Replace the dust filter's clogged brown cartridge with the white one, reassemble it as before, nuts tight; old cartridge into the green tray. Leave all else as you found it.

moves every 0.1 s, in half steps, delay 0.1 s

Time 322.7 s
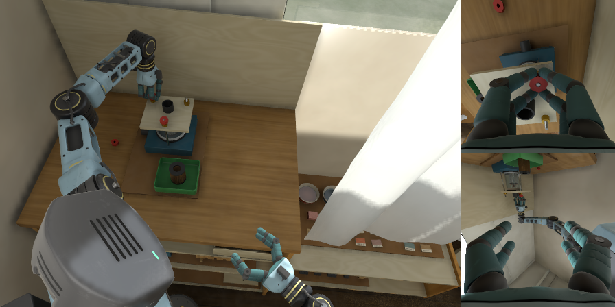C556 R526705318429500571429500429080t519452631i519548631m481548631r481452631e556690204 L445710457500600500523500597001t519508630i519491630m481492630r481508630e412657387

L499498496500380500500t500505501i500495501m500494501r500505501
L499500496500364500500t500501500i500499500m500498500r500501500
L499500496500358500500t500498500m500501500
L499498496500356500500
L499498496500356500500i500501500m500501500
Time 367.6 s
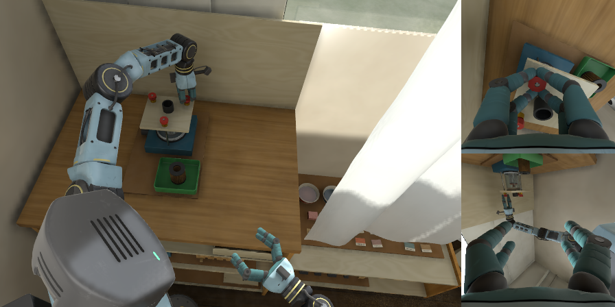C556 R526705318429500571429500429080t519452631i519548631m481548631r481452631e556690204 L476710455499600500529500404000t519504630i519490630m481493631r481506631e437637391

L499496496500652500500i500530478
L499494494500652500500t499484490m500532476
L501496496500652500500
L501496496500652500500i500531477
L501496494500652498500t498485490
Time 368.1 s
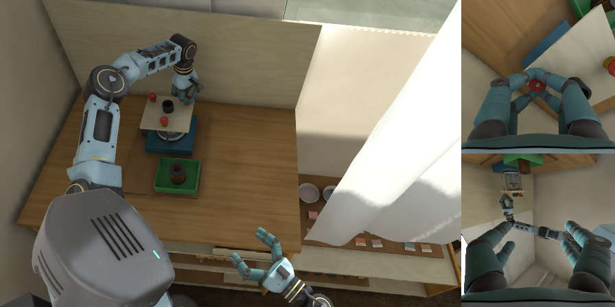C556 R526705318429500571429500429080t519452631i519548631m481548631r481452631e556690204 L476711455500600500420500440000t520498627i519492630m481495630r481505630e435640391

L501496494500652500500
L501496494500652500500
L501496494500652500500
L501496494500652500500
L501496494500652500500
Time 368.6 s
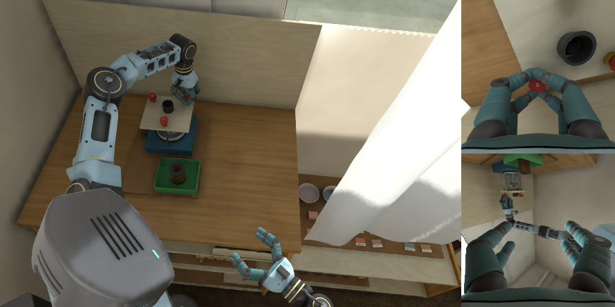C556 R526705318429500571429500429080t519452631i519548631m481548631r481452631e556690204 L476711455500600500411500545000t520498626i519492630m481495630r481505630e434642391

L501496494500652500500
L501496494500652500500
L499496492500652500500
L499496492500626500500
L499496494500578500500
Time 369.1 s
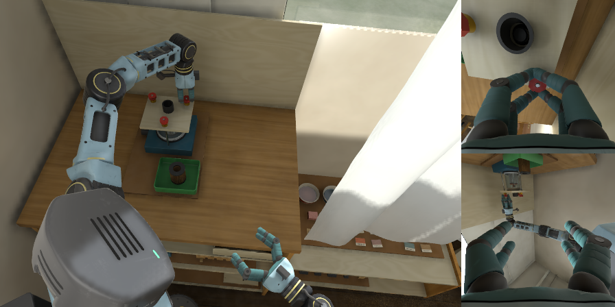C556 R527705318429500571429500429080t519452631i519548631m481548631r481452631e556690204 L476711455500600500500500600000t520498626i519492630m481495630r481506630e433643392

hold
hold
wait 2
Lt499486491i500532477m500530477r500468476
L499496494500496500500t499493496i500525485m500522485r500476484
L499496492500494500500t499507502i500508496m500504497r500494496
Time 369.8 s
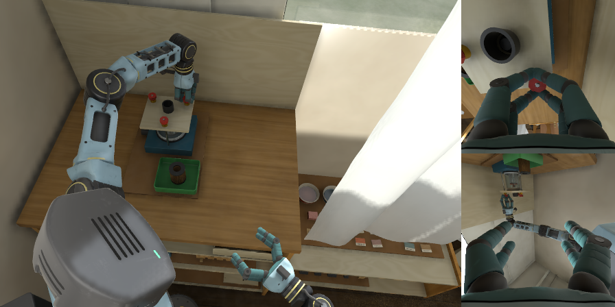C556 R527705318429500571429500429080t519452631i519548631m481548631r481452631e556690204 L476711455500600500523500597000t520497626i519491630m481496630r481506630e433644392

L499496494500488500500t499517505i500494501m500490501r500508501
L499496494502460500500t499518505i500491502m500488502r500509501
L499496496500426500500t499517504i500489502m500487502r500509501
L499498496500398500500t498511502i500493501m500489502
L498498498500384500500t499503500i500498500m500496500r500502500
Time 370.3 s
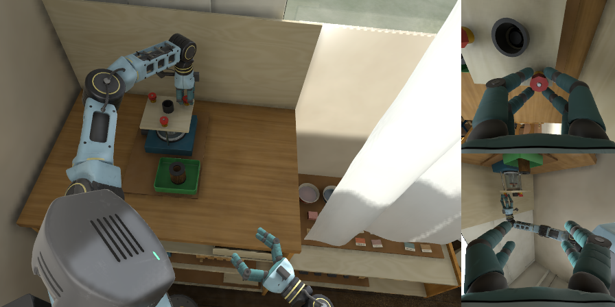C556 R526705318429500571429500429080t519452631i519548631m481548631r481452631e556690204 L476710455500600500496500600017t519518632i519484631m481484631r481515631e433643392

L498498498500380500500t500498500m500501500
L499496496500384500500t500496499
L499496496500418500500i500501500
L499498496500456500500
hold
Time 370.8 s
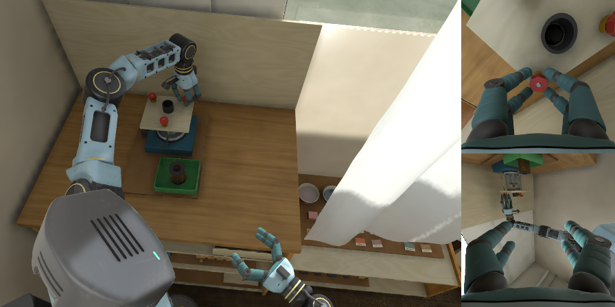C556 R526705318429500571429500429080t519452631i519548631m481548631r481452631e556690204 L476710455500600500428500569017t518516631i519483631m481484631r481517631e433642391

L499498496500496500500
hold
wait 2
L499498496500502500500t500495500i500505500m500505500r500495500
L500496498500504500500
L500496498500506500500t500495500i500505500m500505500r500495500
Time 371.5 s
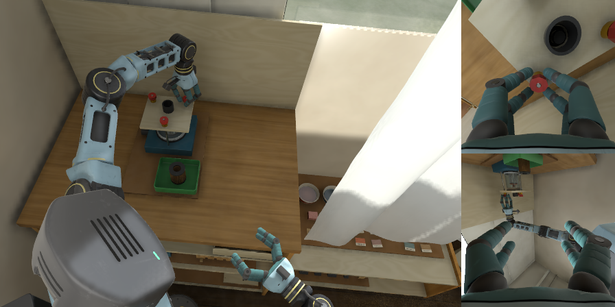C556 R526705318429500571429500429080t519452631i519548631m481548631r481452631e556690204 L476710455500600500425500567012t518514631i519486631m481486631r481515631e433642391

L501496496500512500500t500495500i500505500m500505500r500495500
L499498496500540500500t500495500i500505500m500505500r500495500
L499498496500574500500t500495500i500505500m500505500r500495500
L499498496500602500500t500494500i500506500m500505500r500494500
L499498496500616500500t500495498i500508497m500508497r500491497
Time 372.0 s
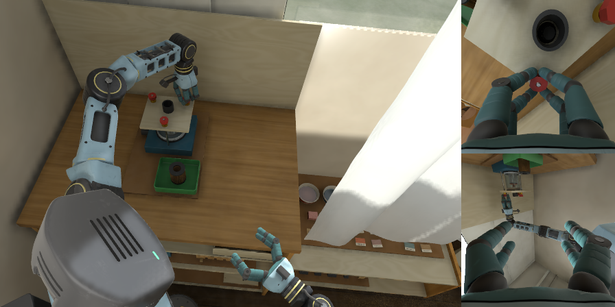C556 R526705318429500571429500429080t519452631i519548631m481548631r481452631e556690204 L476710455500600500440500580001t519508631i519491632m481492631r481510632e434643392

L499498496500620500500t500487492i500522487m500521488r500477487
L499498496502616500500t499479486i500534476m500531477r500466476
L499498496502584500500t499478485i500536472m500532474r500463472
Li500537473
Lm500530476
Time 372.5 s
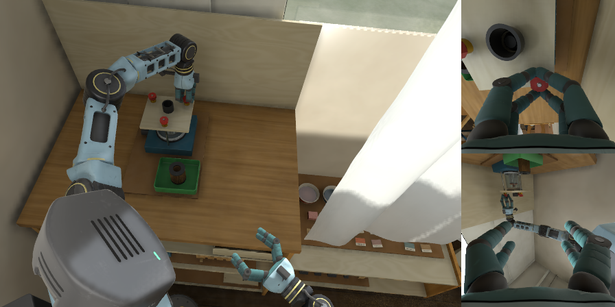C556 R526705318429500571429500429080t519452631i519548631m481548631r481452631e556690204 L476711454500600500520500598000t520502628i519493631m481498629r481507631e433644392

Lt498481488i500536473m500530477
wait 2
Lt499485490i500532477m500525481r500468477
L500494498t499502499i500512492m500505495r500489492
Lt499523503i500485499m500479502r500515499
Lt498530503i500475500m500469503r500525500
Lt498532502i500472500m500468503
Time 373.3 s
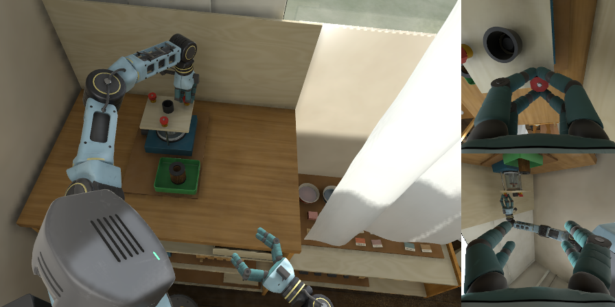C556 R526705318429500571429500429080t519452631i519548631m481548631r481452631e556690204 L476711454500600500523500597000t521506628i519490630m481496628r481510630e433644392

Lt499516500i500482500m500481501r500516501
Lt499504500i500494500m500493500r500507500
Lt500498500
Lr500501500
hold
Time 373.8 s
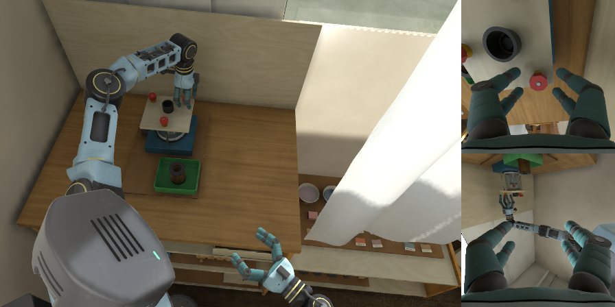C556 R526705318429500571429500429080t519452631i519548631m481548631r481452631e556690204 L476710455500600500523500597052t519534631i519466631m481467631r481533631e433643392

L499488496
L499472496500496500500
L496452489500484500500
L491434476500464500500
L485432451500448500500
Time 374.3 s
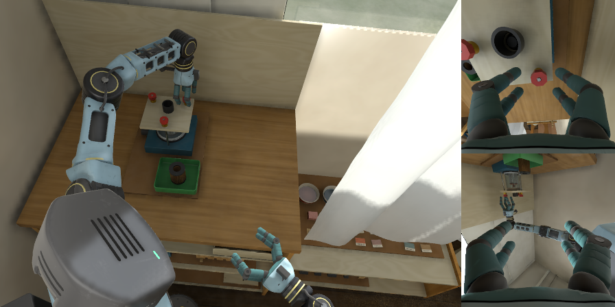C556 R527705318429500571429500429080t519452631i519548631m481548631r481452631e556690204 L476705454500600500518500598051t519533631i519467631m481467631r481533631e433642391

L476442421500440500500
L471456398498436500500
L469466388498436500500
L473474397498434500500
L479480416500434500500
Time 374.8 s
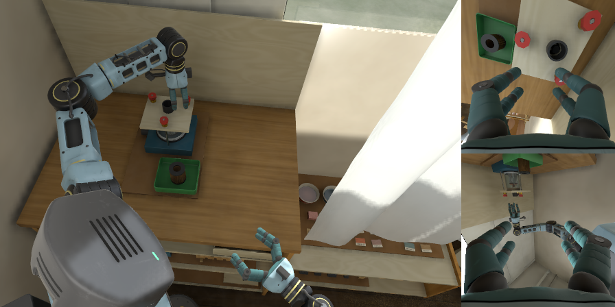C556 R526705318429500571429500429080t519452631i519548631m481548631r481452631e556690204 L471695437500600500475500597051t519533631i519467631m481467631r481533631e415648388

L487486441498446500500
L493492467498466502500
hold
L497498493
hold
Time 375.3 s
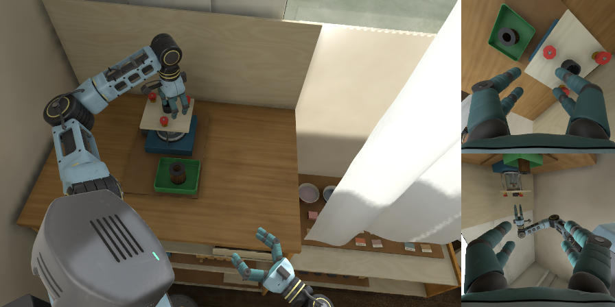C556 R527705318429500571429500429080t519452631i519548631m481548631r481452631e556690204 L469693428500600500448500585051t519533631i519467631m481467631r481533631e409659385

hold
hold
hold
hold
hold
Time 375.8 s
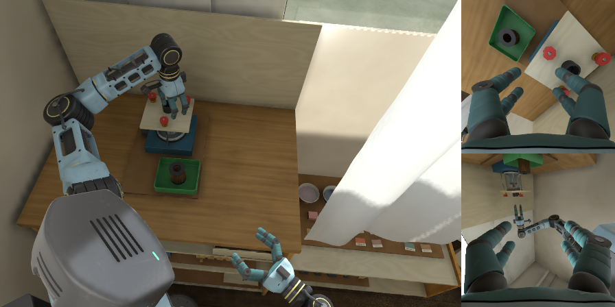C556 R526705318429500571429500429080t519452631i519548631m481548631r481452631e556690204 L469693428500600500448500585051t519533631i519467631m481467631r481533631e409659385

hold
hold
hold
hold
hold
